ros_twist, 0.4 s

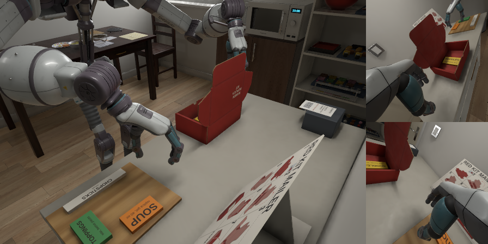R 817 -313 107, -1 0 -100, 83 56 -1, 75, tips 21 10 153, 30 106 155, 5 106 154. L 697 272 156, 0 1 -100, -82 57 1, 61, tips 21 -18 153, 30 -99 154, 6 -99 154. Base. Camera 1247 -659 565, -57 61 -54, 74 67 -2

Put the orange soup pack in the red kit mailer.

right_twist: {linear: {x: 0.083, y: -0.124, z: -0.019}, angular: {x: -0.01, y: 0.00, z: -0.74}}
right_gripper: {position: 0.075}
right_thumb: {thumb_x: 0.000, thumb_y: 0.000, thumb_z: 0.000}
right_index: {index_x: 0.000, index_y: 0.000, index_z: 0.000}
right_middle: {middle_x: 0.000, middle_y: 0.000, middle_z: 0.000}
left_twist: {linear: {x: 0.000, y: 0.000, z: 0.000}, angular: {x: 0.00, y: 0.00, z: 0.00}}
left_gripper: {position: 0.061}
left_thumb: {thumb_x: 0.000, thumb_y: 0.000, thumb_z: 0.000}
left_index: {index_x: 0.000, index_y: 0.000, index_z: 0.000}
left_middle: {middle_x: 0.000, middle_y: 0.000, middle_z: 0.000}
cmd_vel: {linear: {x: 0.000, y: 0.000}, angular: {z: 0.000}}
